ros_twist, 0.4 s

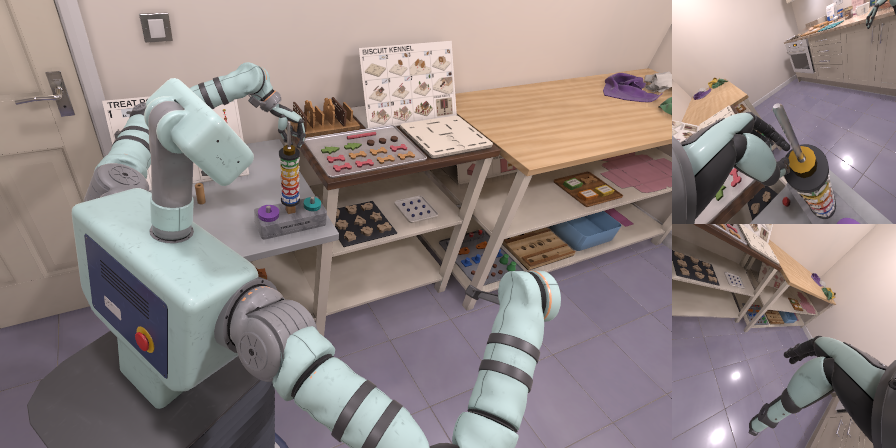R 431 -500 267, 0 0 -100, 100 0 0, 81, tips 13 -10 103, 18 89 104, 3 90 105. L 584 204 291, -23 -29 -93, -74 67 -3, 0, tips 5 -35 99, 13 -57 104, 6 -38 52. Base. Camera -212 -526 942, 62 43 -65, 62 -78 8

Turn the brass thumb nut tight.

right_twist: {linear: {x: 0.000, y: 0.000, z: 0.000}, angular: {x: 0.00, y: 0.00, z: 0.00}}
right_gripper: {position: 0.081}
right_thumb: {thumb_x: 0.000, thumb_y: 0.000, thumb_z: 0.000}
right_index: {index_x: 0.000, index_y: 0.000, index_z: 0.000}
right_middle: {middle_x: 0.000, middle_y: 0.000, middle_z: 0.000}
left_twist: {linear: {x: 0.000, y: 0.000, z: 0.000}, angular: {x: 0.00, y: 0.00, z: 0.00}}
left_gripper: {position: 0.040}
left_thumb: {thumb_x: 0.019, thumb_y: 0.055, thumb_z: 0.000}
left_index: {index_x: 0.001, index_y: -0.016, index_z: 0.002}
left_middle: {middle_x: -0.001, middle_y: 0.003, middle_z: 0.017}
cmd_vel: {linear: {x: 0.000, y: 0.000}, angular: {z: 0.000}}
